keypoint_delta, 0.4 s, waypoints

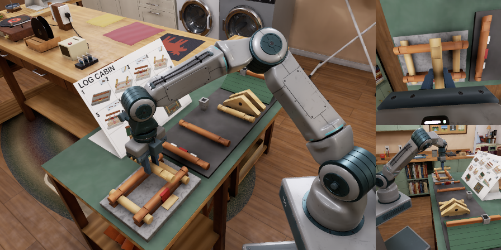R -141 610 551, 0 100 0, 61 0 79, 23. Camera 721, -4 64 77, 100 6 0

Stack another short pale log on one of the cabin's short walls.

R440503429514500519486500483
